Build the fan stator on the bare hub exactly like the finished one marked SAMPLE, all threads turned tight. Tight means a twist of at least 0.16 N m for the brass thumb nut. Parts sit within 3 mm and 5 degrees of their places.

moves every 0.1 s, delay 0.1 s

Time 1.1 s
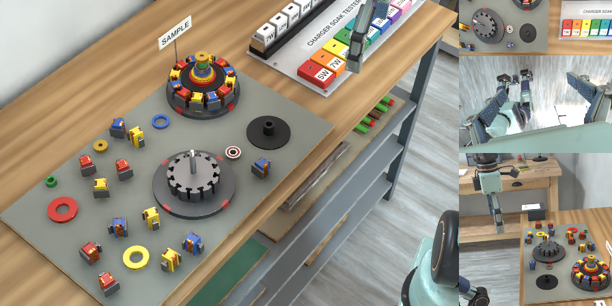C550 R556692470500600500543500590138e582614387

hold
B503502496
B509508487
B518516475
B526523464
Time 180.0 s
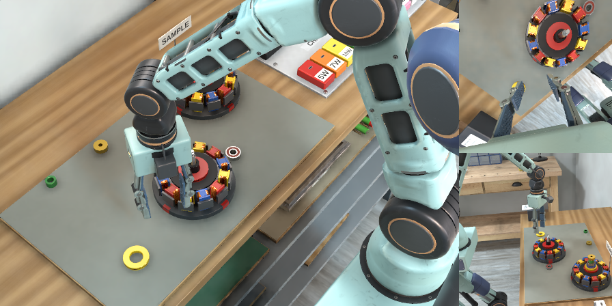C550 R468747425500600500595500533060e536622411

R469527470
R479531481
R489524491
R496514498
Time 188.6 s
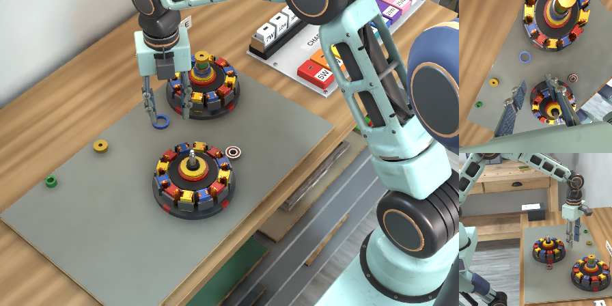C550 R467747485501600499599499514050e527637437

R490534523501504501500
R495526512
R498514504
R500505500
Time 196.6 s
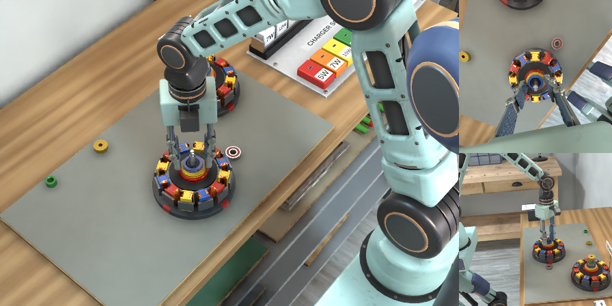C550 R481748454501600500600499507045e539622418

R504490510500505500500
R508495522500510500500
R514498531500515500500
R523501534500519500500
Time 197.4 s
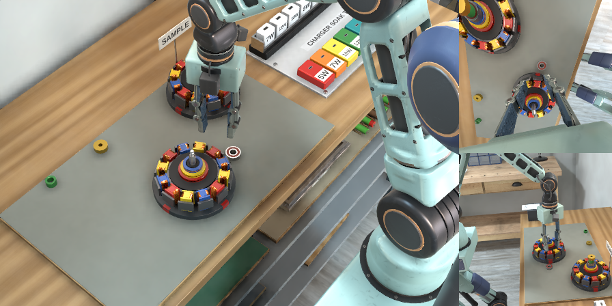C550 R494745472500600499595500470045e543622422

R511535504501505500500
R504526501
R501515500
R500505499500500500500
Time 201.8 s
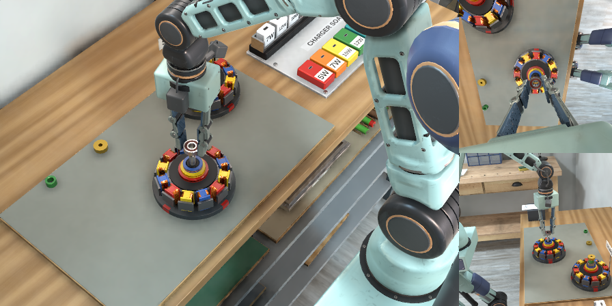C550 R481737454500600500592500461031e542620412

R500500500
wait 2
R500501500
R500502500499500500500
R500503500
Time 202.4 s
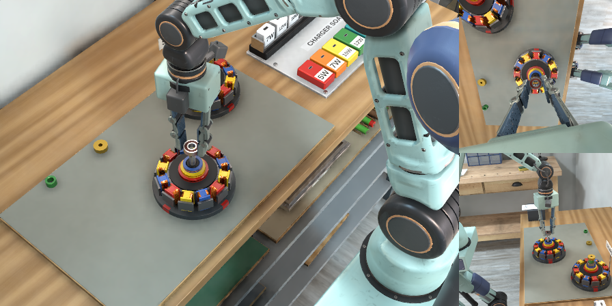C550 R481737454500600500592500461031e542620412

R500504500
R500505500
R500506500
R500506500
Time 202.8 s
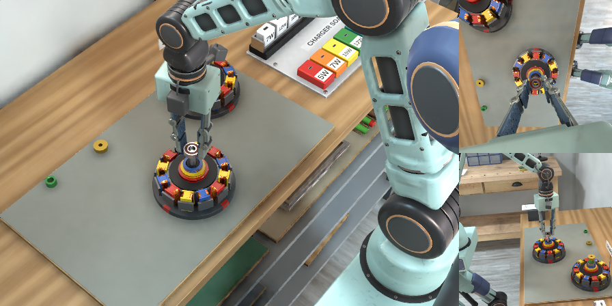C550 R481739454500600499592499461031e541620413

R500506500
R500505500
R500505500
R500505500
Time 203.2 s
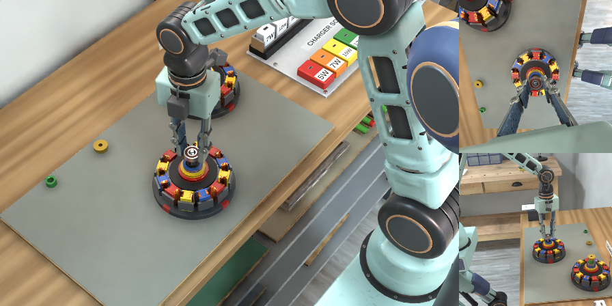C550 R481742454500600499592499461031e540621414

R500507500
R500509500
R500500500
hold
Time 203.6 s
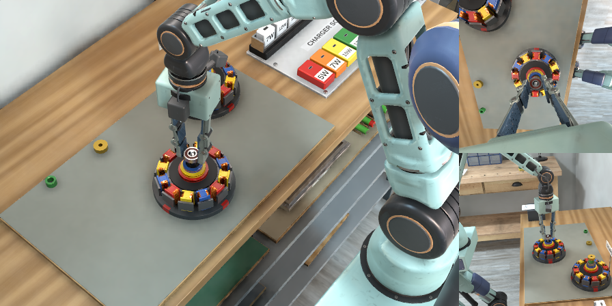C550 R481742454500600499592500461030e539621414

hold
hold
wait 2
R500500500500500500510
R500500500500500500508
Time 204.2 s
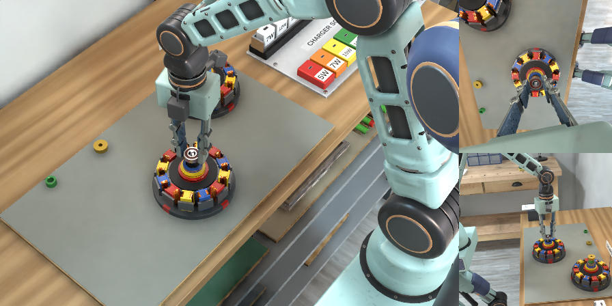C550 R481742454500600499592499461031e539621414

hold
hold
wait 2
R500497500
R500494500
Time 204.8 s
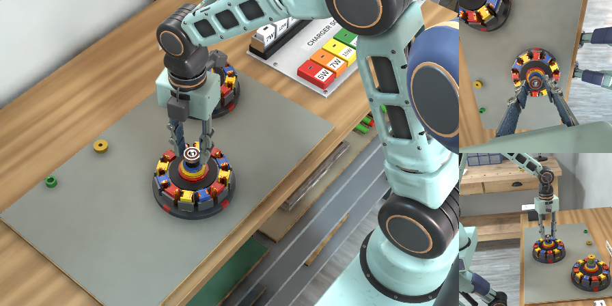C550 R481742454500600499592499461039e539621414

R500494500
R500496499
hold
R500499500
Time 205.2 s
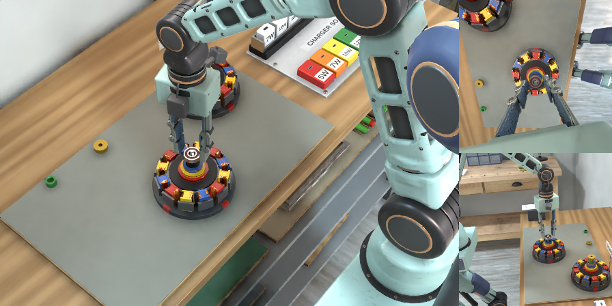C550 R481740454500600499592499461039e540620414

R500500500500500500476
R500500500
hold
hold
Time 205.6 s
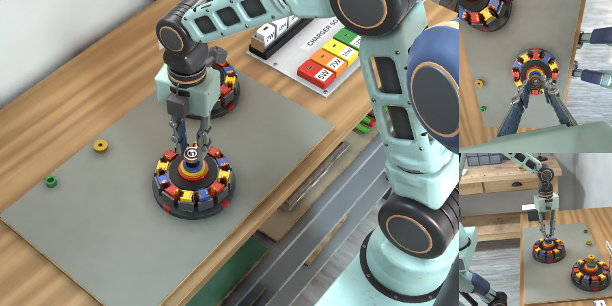C550 R481740454500600499592499461023e540620413

hold
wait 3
R500502500
R500505500
R500506500
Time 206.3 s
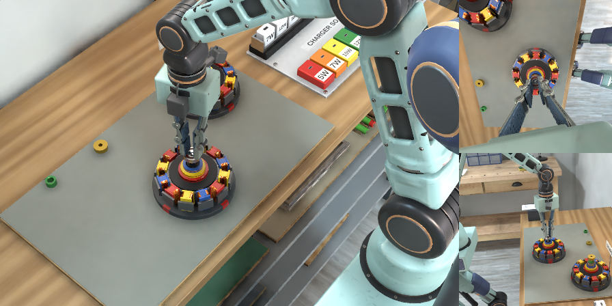C550 R481740454500600499592500461015e540620414

R500507500
R500510500
R500512500
R500514500
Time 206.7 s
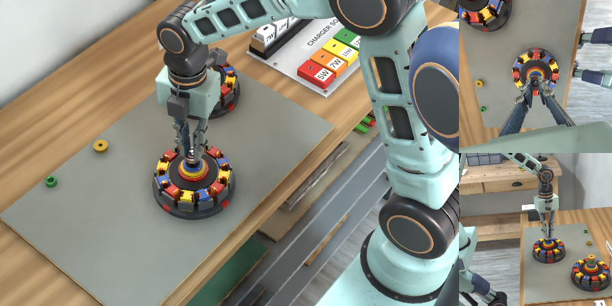C550 R481741454500600500592500461015e540621414

R500516500
R500516500
R500515500
R500516500
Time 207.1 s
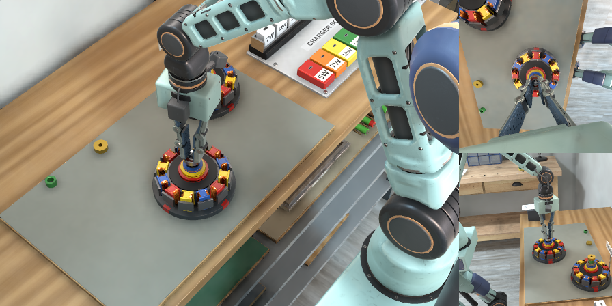C550 R481743454500600500592500461015e539621415

R500516500
R500516500
R500515500
R500518500
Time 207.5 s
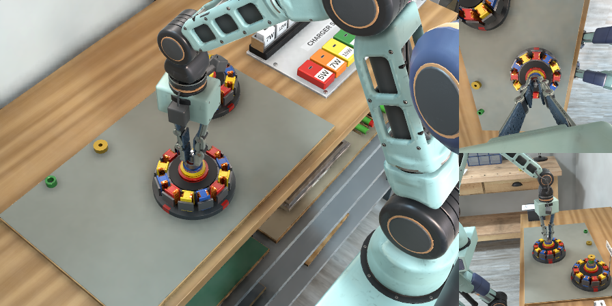C550 R481745454500600500592500461015e538622415

R500520500
hold
hold
R501511500
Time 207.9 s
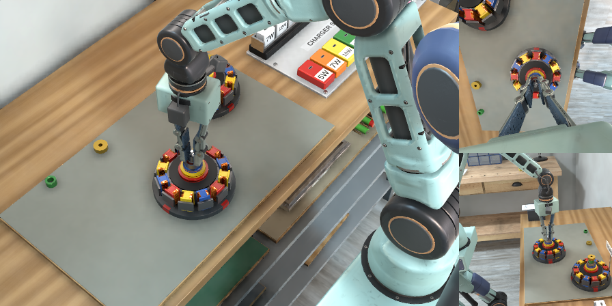C550 R481745454500600500592500461015e538622415

R501501500500500501500
R501493500
R501482501
R499467501
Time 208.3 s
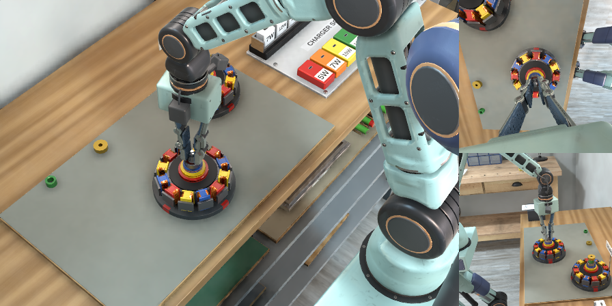C550 R481743454499600500592500461015e539621414

R495459500500498500519
R485468500500494500500
R474484501499490499500
R460495502499485499500
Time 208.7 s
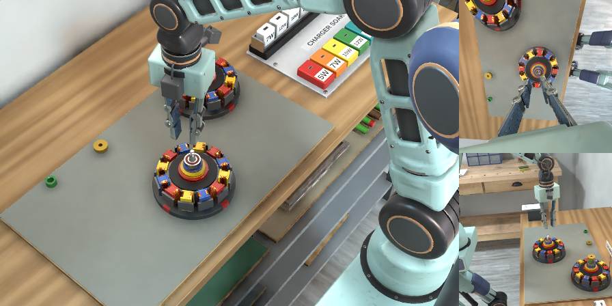C550 R477728454499600500594501466031e544619411

R450500501500481500500
R444501500501479500500
R443502501500479501500
R444507502500479501500
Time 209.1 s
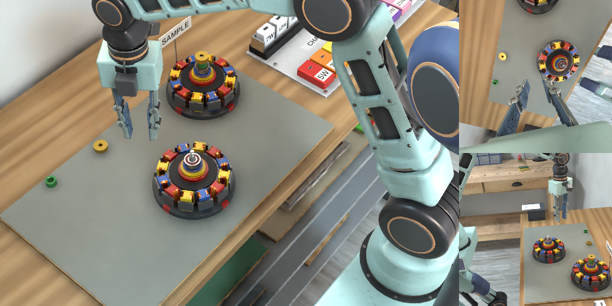C550 R455728455501600499600499494034e530626417

R444514502500478501500
R443526501501478501500
R445536502501479501500
R447542502500480501500
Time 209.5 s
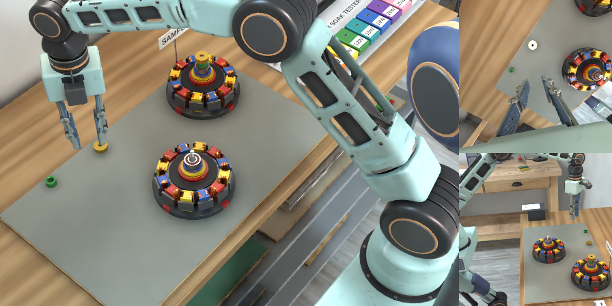C550 R431736455501600500596499526034e512641424

R451543502500482501500
R462542501501486502500
R475538501501490502500
R487526501
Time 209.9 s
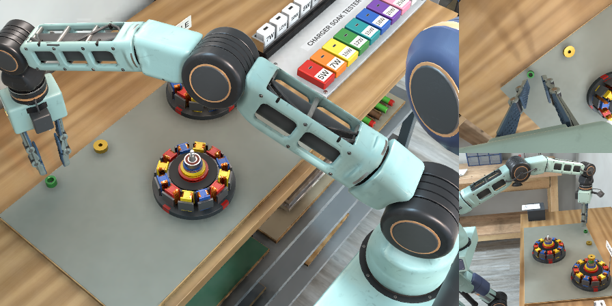C550 R412754456501600500587499549034e494666428

R495514501
R499505501
hold
hold
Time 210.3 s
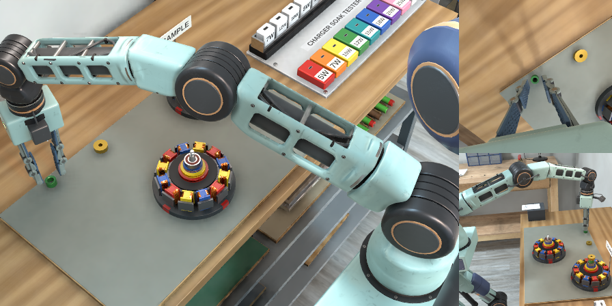C550 R410759456500600500586500551034e491673428

R500500500
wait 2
R499505499500499500500
R499511499
R499513499
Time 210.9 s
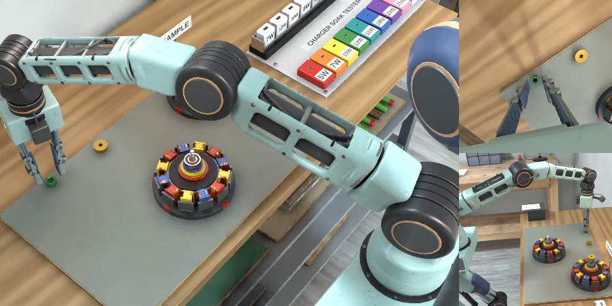C550 R410760456500600500586500551034e491673428

R499512499
R499508500501500500500
R500503500
hold
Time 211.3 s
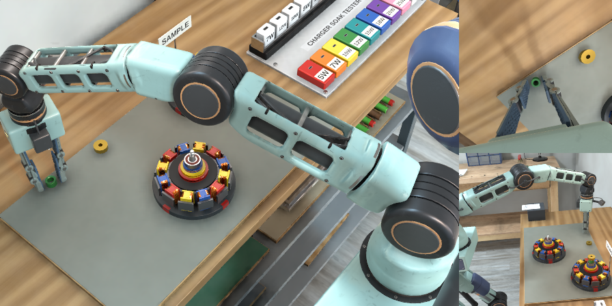C550 R410765456500600500586500552034e491675428

hold
hold
R500500500500500500466
hold
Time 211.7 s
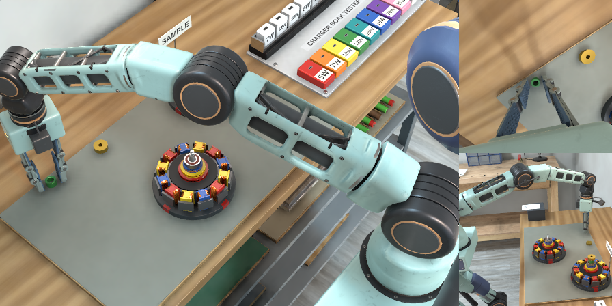C550 R410765456500600501586500552034e491675428

hold
hold
hold
hold
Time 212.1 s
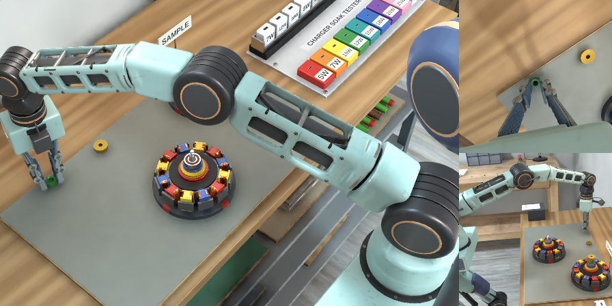C550 R410765456500600501586499552021e491675428

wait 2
R502495500
R506488500
R514477500
R523469499
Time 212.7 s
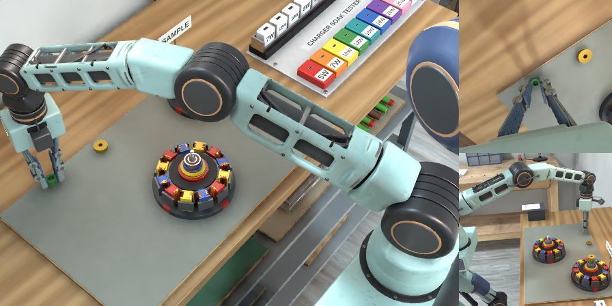C550 R411763456500600501586499552021e492672428

R533465499e528453504
R539465499499500499500
R540466499
R540467499
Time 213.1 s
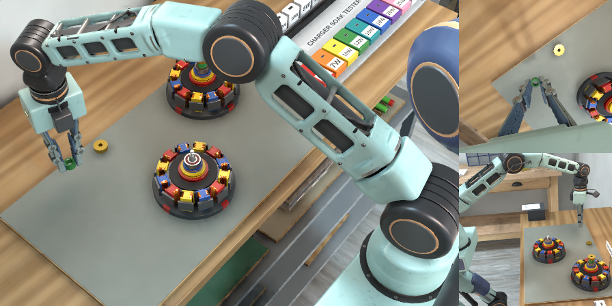C550 R424749456499600501586500552021e504652428

R541471499
R541477499
R541487498
R541495499
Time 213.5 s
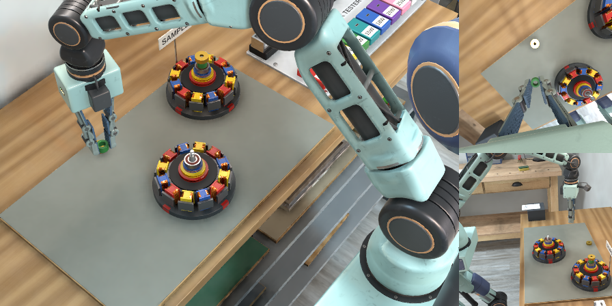C550 R442736455499600500586500551021e519636425

R541499499
R541500499
R540500499
R541500499
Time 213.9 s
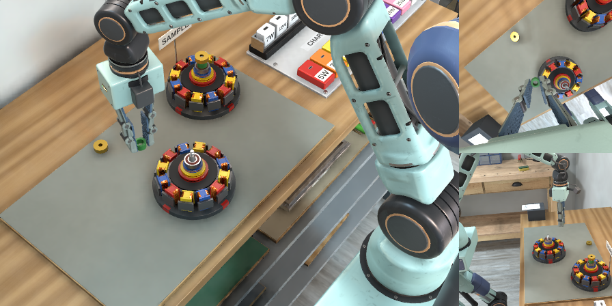C550 R459735454500600500586500551021e532627422

R539500499
R536501500
R527501500
R517502499
